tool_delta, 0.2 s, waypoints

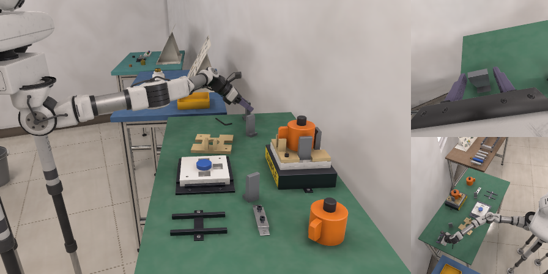R 174 497 1436, 76 64 8, 11 -1 -99, 60. Base. Camera 559, -1 41 91, 100 4 0

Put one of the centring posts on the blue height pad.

R500500500500500500460 B500500500
